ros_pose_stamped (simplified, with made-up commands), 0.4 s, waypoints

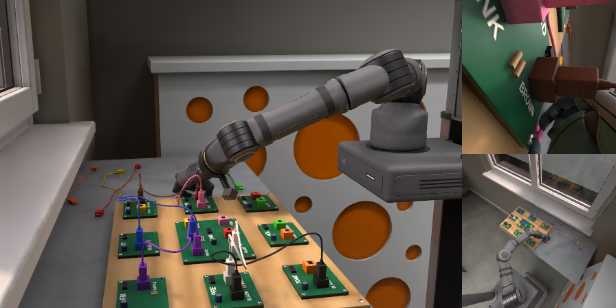R 564 92 802, -19 -62 -76, 94 -33 3, 5, tips 14 27 90, 15 51 92, 5 37 62. Base. Camera 660 1149 1133, -16 -96 -22, -99 16 -1
pose: {position: {x: 0.5640, y: 0.0921, z: 0.8018}, orientation: {x: 0.766, y: 0.540, z: -0.276, w: 0.213}}
gripper: {position: 0.0046}
thumb: {thumb_x: 0.0142, thumb_y: 0.0266, thumb_z: 0.0903}
index: {index_x: 0.0150, index_y: 0.0509, index_z: 0.0916}
middle: {middle_x: 0.0054, middle_y: 0.0368, middle_z: 0.0620}
base: {forward: 0.0000, left: 0.0000, turn_left: 0.000}

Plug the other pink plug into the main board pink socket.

pose: {position: {x: 0.5642, y: 0.0919, z: 0.8015}, orientation: {x: 0.766, y: 0.540, z: -0.276, w: 0.213}}
gripper: {position: 0.0000}
thumb: {thumb_x: 0.0152, thumb_y: 0.0305, thumb_z: 0.0874}
index: {index_x: 0.0160, index_y: 0.0455, index_z: 0.0887}
middle: {middle_x: 0.0054, middle_y: 0.0368, middle_z: 0.0590}
